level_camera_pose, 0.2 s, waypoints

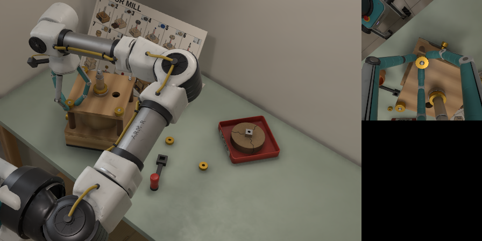R -250 1092 1047, 0 100 0, 26 0 97, 26, tips 0 -19 198, 20 5 199, -17 9 199. Camera 1272, 5 74 67, 100 -7 0
R437773512500600500526500597026t500500500i500500500m500500500

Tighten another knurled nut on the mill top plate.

R437772512500600500526500597030t500497500i502503500m497502500
